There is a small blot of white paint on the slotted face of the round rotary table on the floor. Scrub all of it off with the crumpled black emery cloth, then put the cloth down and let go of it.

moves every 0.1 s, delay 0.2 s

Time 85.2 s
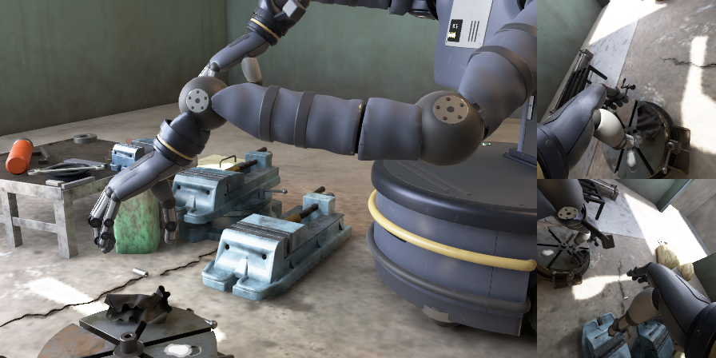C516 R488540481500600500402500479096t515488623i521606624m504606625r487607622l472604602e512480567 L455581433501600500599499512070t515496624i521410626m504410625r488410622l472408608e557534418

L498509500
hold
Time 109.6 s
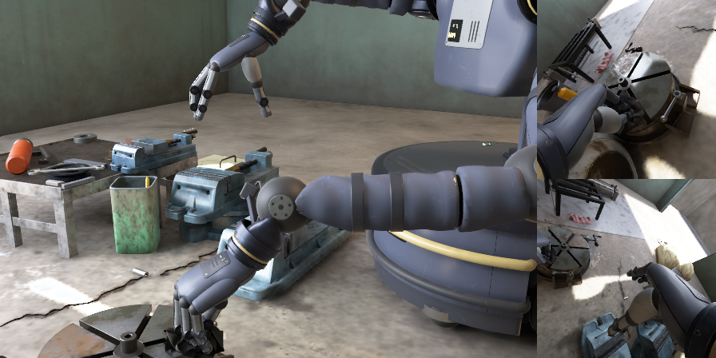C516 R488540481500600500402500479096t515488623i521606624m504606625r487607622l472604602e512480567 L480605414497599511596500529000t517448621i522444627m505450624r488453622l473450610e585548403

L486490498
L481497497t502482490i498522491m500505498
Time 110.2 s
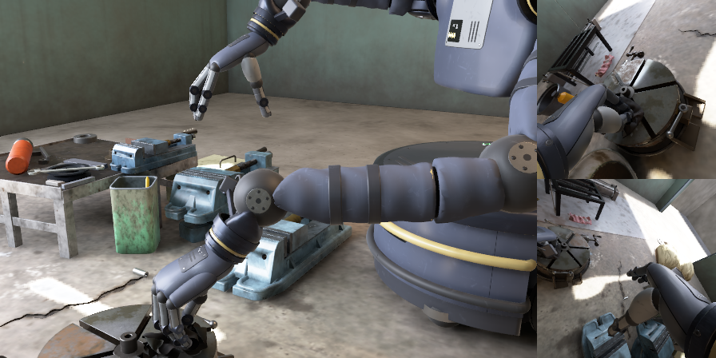C516 R488540481500600500402500479096t515488623i521606624m504606625r487607622l472604602e512480567 L473604413497599511596500529000t516448621i521442627m504450624r488453622l473450610e578546406

L500504498
L500503496t501490496
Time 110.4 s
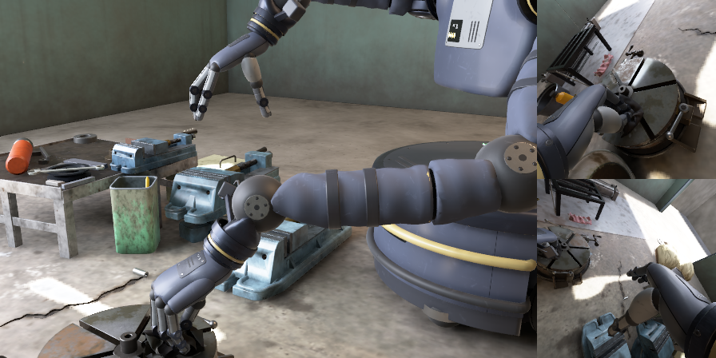C516 R488540481500600500402500479096t515488623i521606624m504606625r487607622l472604602e512480567 L473605413497599511596500529000t516449621i521443627m504451624r488453622l473450610e577546407

L499503498t501487494i497519493m500502499
L498503501t501483492i497520492m500503498
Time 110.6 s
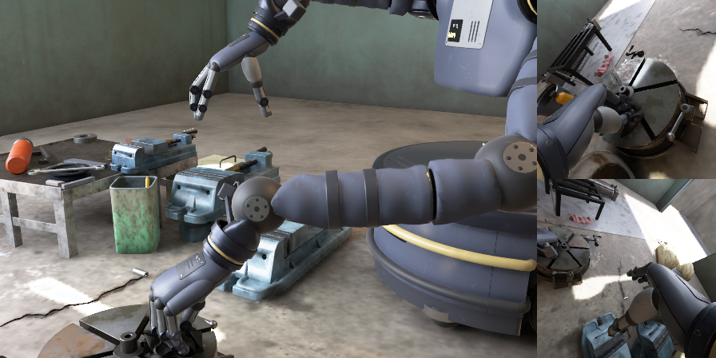C516 R488540481500600500402500479096t515488623i521606624m504606625r487607622l472604602e512480567 L473605412496599511596500529000t517449621i523444627m504451624r488453622l473450610e577546406

L499503504t502480489i498523490m501505497
L501503505t503477487i499526489m501506497
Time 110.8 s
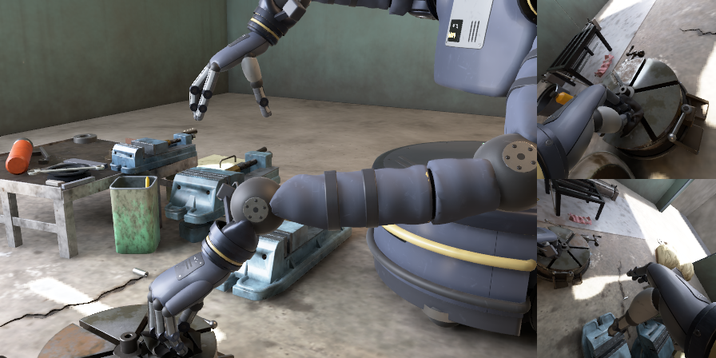C516 R488540481500600500402500479096t515488623i521606624m504606625r487607622l472604602e512480567 L472605413496599511596500529000t516448621i520443627m504451624r488453622l473450610e576546407

L503503502t504474484i498527488
L506503499
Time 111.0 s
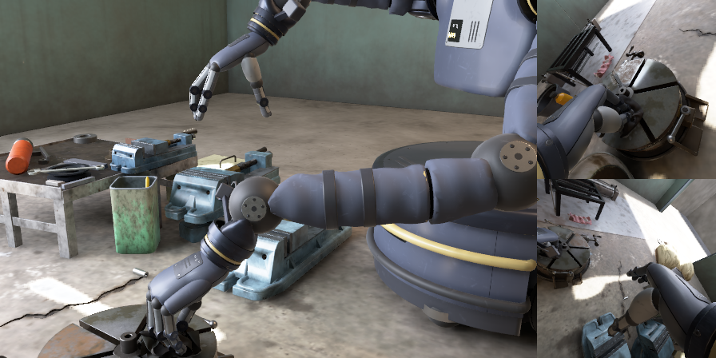C516 R488540481500600500402500479096t515488623i521606624m504606625r487607622l472604602e512480567 L472605413496599511596500529000t516448621i521443627m504450624r488453622l473450610e576546407

L511503499m501507496
L517503501
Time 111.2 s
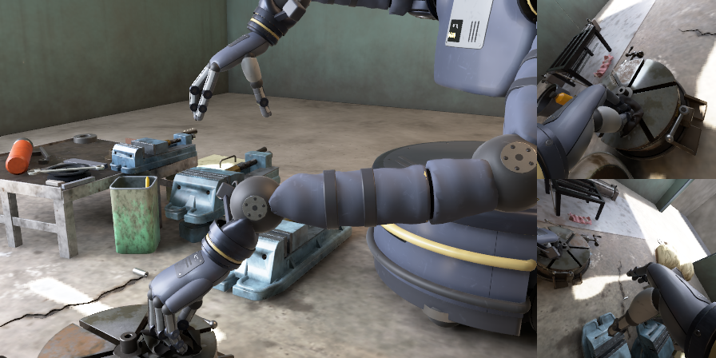C516 R488540481500600500402500479096t515488623i521606624m504606625r487607622l472604602e512480567 L473605413496599511596501529000t516448621i522443627m504450624r488453622l473450610e577546407

L519503503
L517503504
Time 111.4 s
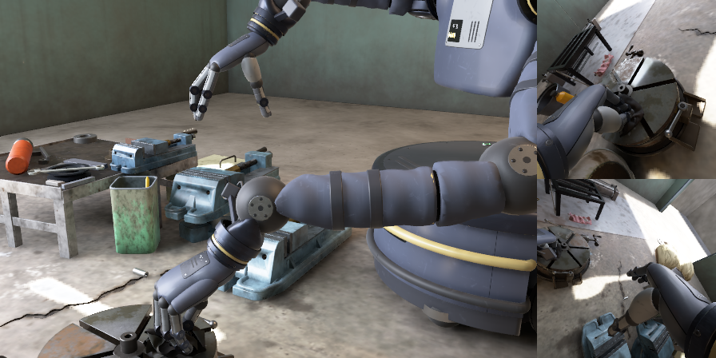C516 R488540481500600500402500479096t515488623i521606624m504606625r487607622l472604602e512480567 L476605413496599511596501529000t516448621i522443627m504450624r488453622l473450610e580547405

L504503503
L492503501
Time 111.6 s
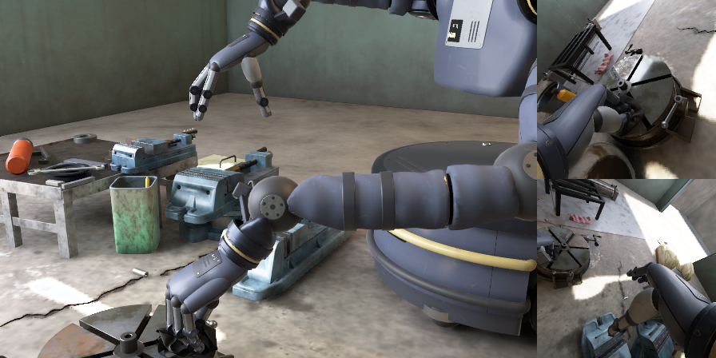C516 R488540481500600500402500479096t515488623i521606624m504606625r487607622l472604602e512480567 L479605414496599511596501529000t516448621i522443627m504450624r488453622l473450610e584548404

L491503501
hold
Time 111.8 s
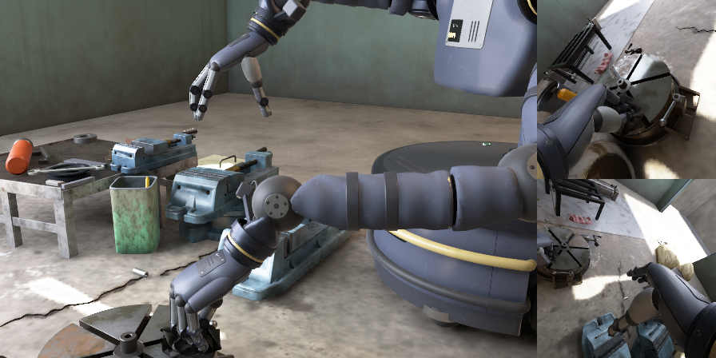C516 R488540481500600500402500479096t515488623i521606624m504606625r487607622l472604602e512480567 L478605414496599511596500529000t516448621i522444627m504450624r488453622l473450610e582548405

hold
L501502500
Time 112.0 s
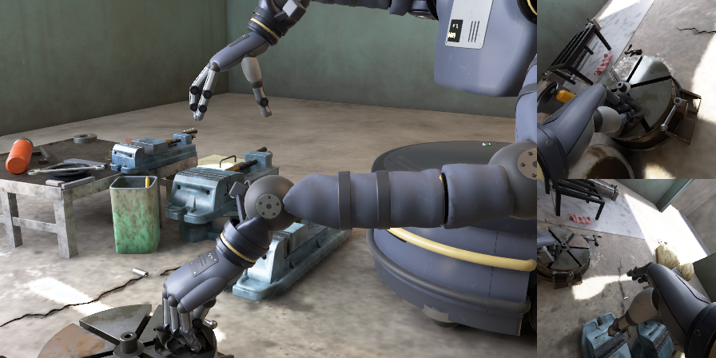C516 R488540481500600500402500479096t515488623i521606624m504606625r487607622l472604602e512480567 L477605415496599511596500529000t516448621i522444627m504450624r488453622l473450610e581548405

L500502500
L493503499
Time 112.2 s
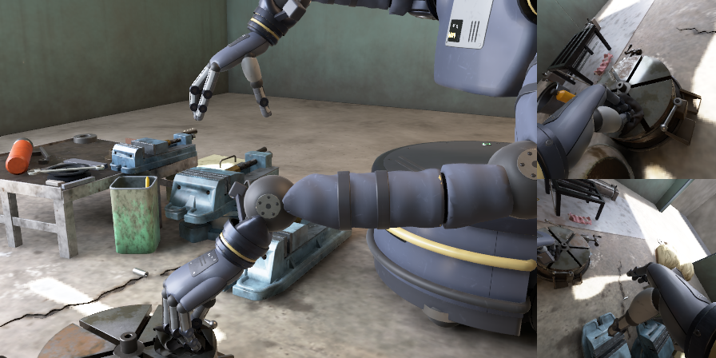C516 R488540481500600500402500479096t515488623i521606624m504606625r487607622l472604602e512480567 L477605415496599511596500529000t516448621i522444627m504450624r488453622l473450610e581548405

L489503498
L499503500
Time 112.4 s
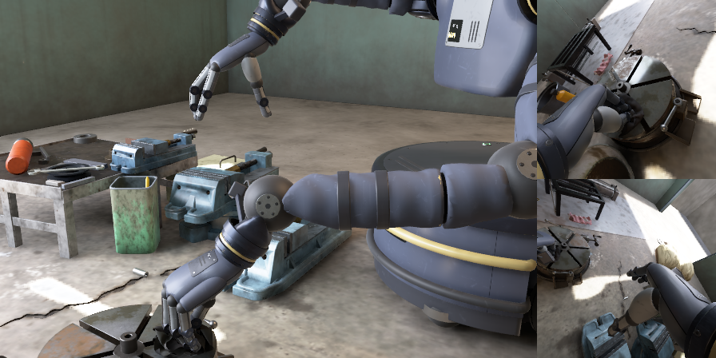C516 R488540481500600500402500479096t515488623i521606624m504606625r487607622l472604602e512480567 L475605414496599511596500529000t516448621i522444627m504450624r488453622l473450610e580547406

L512503501e510501493
L518503501
